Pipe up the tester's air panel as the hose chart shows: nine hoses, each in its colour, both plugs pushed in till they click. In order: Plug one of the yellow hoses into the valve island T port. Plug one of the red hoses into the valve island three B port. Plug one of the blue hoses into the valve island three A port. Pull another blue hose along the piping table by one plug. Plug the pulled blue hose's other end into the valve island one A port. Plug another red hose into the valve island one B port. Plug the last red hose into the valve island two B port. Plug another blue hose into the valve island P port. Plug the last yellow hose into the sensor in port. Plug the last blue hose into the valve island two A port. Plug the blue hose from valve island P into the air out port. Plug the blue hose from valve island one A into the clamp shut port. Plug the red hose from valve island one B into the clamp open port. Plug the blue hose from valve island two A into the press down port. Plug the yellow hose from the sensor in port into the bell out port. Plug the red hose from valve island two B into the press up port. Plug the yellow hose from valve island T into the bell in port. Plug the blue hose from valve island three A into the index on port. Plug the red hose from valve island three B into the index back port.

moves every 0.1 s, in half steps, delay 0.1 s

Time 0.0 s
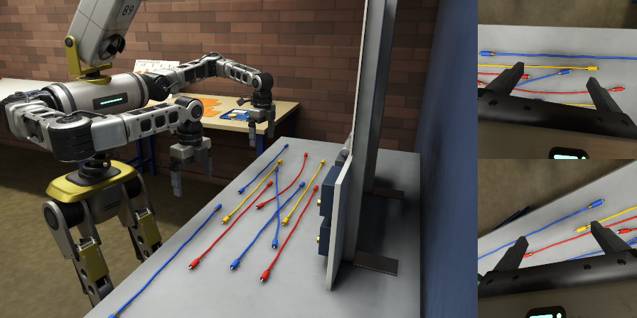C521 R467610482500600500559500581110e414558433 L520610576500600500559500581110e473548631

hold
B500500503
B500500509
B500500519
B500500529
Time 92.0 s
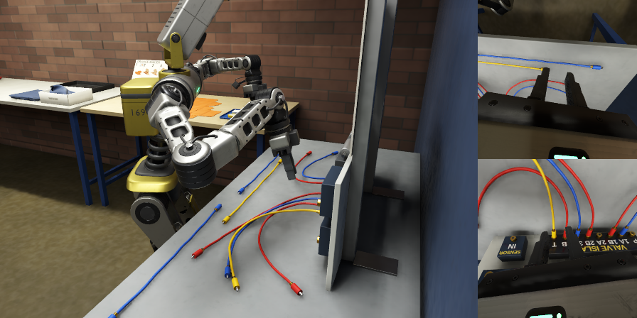C521 R532602480528596494518501598028e469570433 L520600620514596476565510575028e466558688

R444468412502484513500 L498516414493538496500e567502484
R446468413503486515500 L498516414493536496500e568504479
R446468416503486515500 L495516414491536495500e566508473
R449468421502488513500 L491516413491538495500e566510470
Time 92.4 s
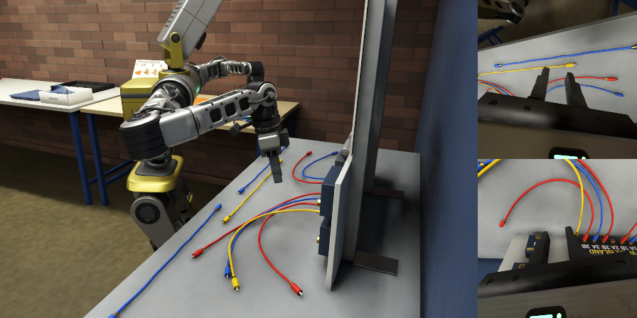C521 R522596464520598498508501600028e452556430 L520603604510594469581511557028e477558685

R459476438501490508500 L485516413491538495500
R471486457500492506500 L484516415491538495500
R486494477 L481516415492538493500
L478516415492538493500
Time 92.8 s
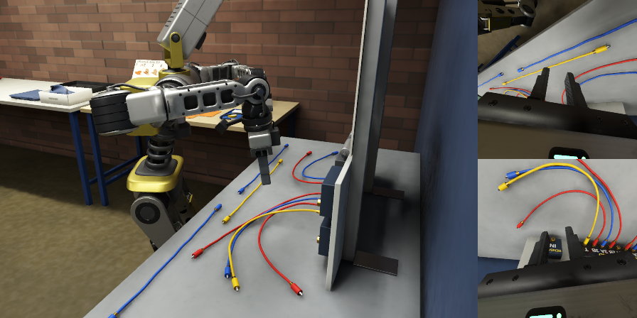C521 R514592452514599500501500600028e438544431 L517607586503592461595510531028e491561677

L474516414493536496500
L472516413493536496500e562514437
L472516413491538495500
L474516414491538495500
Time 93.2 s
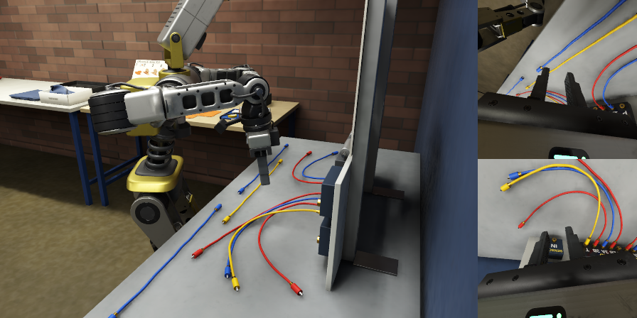C521 R514592451514599500501500600028e437543432 L511610567495590457600507503028e505565664

L473518415491538495500
L471520414491536495500
R500500500502500501500 L471528414493536496500
L471538417494534495500
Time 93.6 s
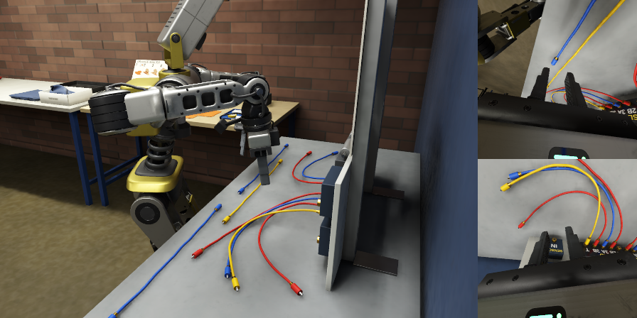C521 R514591451514599500501500600028e437544432 L504616546484587454596503472028e517571643

L475552431494526495500e518528431
L481564449494518498500
L489562470
L495552485500502500500
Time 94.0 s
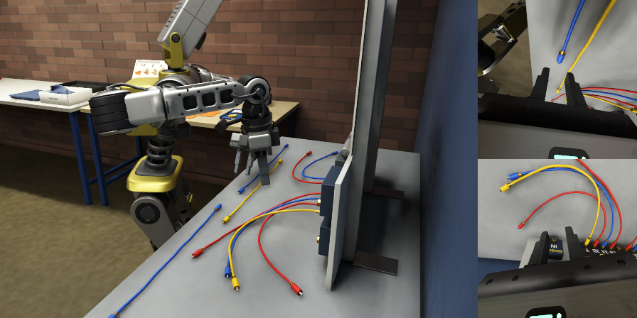C521 R514591451514599500501500600028e438544432 L500626535479586454591500458028e520576633

L497528495
L498510499
hold
hold
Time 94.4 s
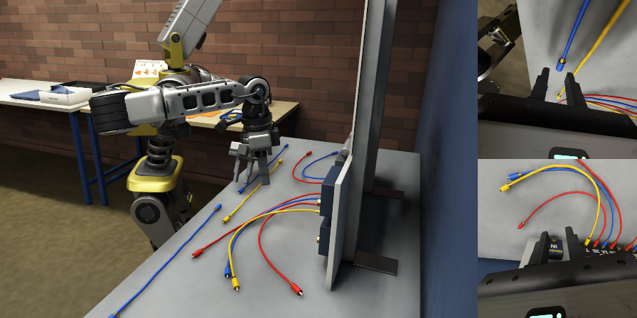C521 R514591451514599500501500600028e437544432 L499632534479587455591500458028e519580630

L501510496
L502522491
L502528491
L502526494
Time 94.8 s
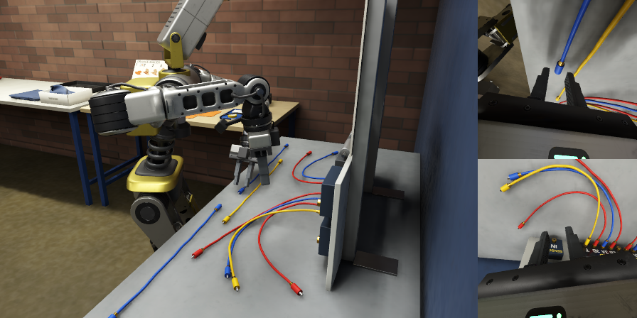C521 R514591451514599500501500600028e437544432 L500635532479586454591500458028e519582629

L500520497
L501512498
L501508498
L500504500
